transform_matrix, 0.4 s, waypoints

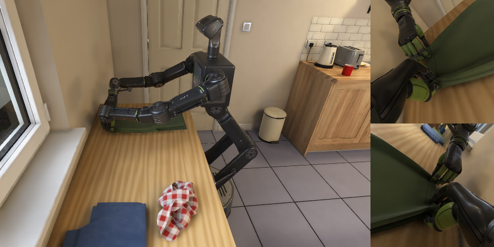R 601 -84 824, 3 17 -99, 15 97 17, 29, tips 15 24 124, 21 69 125, 4 69 125, -13 68 122, -28 70 110. L 603 52 818, 2 -12 -99, -12 99 -12, 0, tips 21 -46 120, 23 -61 126, 5 -56 124, -13 -52 122, -27 -53 110. Base. Camera 408 1270 1574, -17 -84 -51, -98 16 5
right matrix: -0.988 0.152 0.032 0.601 0.155 0.974 0.165 -0.084 -0.006 0.168 -0.986 0.824; gripper: 0.029; thumb: 0.015 0.024 0.124; index: 0.021 0.069 0.125; middle: 0.004 0.069 0.125; ring: -0.013 0.068 0.122; little: -0.028 0.070 0.110
left matrix: -0.992 -0.122 0.017 0.603 -0.123 0.985 -0.118 0.052 -0.002 -0.120 -0.993 0.818; gripper: 0.000; thumb: 0.021 -0.046 0.120; index: 0.023 -0.061 0.126; middle: 0.005 -0.056 0.124; ring: -0.013 -0.052 0.122; little: -0.027 -0.053 0.110
base: 0.000 0.000 0.000

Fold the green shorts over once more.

right matrix: -0.988 0.151 0.032 0.601 0.155 0.974 0.166 -0.084 -0.006 0.169 -0.986 0.824; gripper: 0.005; thumb: 0.016 0.043 0.119; index: 0.021 0.059 0.123; middle: 0.004 0.066 0.124; ring: -0.013 0.064 0.122; little: -0.028 0.066 0.110
left matrix: -0.993 -0.120 0.013 0.602 -0.121 0.986 -0.111 0.053 0.000 -0.111 -0.994 0.813; thumb: 0.020 -0.075 0.103; index: 0.019 -0.035 0.115; middle: 0.005 -0.046 0.119
